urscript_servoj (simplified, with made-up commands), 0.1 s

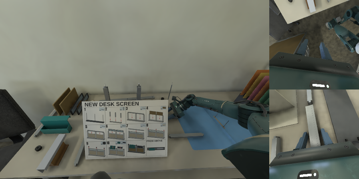R joints 56 59 -86 57 -39 62 -105, 493 -376 18, 17 68 -71, 97 -25 0, 46. L joints 145 96 -122 133 102 -109 -5, 277 370 289, 0 0 -100, -72 -70 0, 42. Torso joints 417. Base. Head -17 35. Camera 113 -26 582, 78 -24 -57, -29 -96 0
right: servoj([0.9850, 1.0303, -1.4924, 0.9864, -0.6866, 1.0788, -1.8333])
right: rq_move(149)
left: servoj([2.5260, 1.6708, -2.1359, 2.3183, 1.7829, -1.9086, -0.0882])
left: rq_move(158)
set_torso([0.417])
set_base([0.000, 0.000, 0.0000])
set_head([-0.2991, 0.6120])

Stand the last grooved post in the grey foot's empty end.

right: rq_move(216)
set_base([0.000, 0.000, 0.0001])
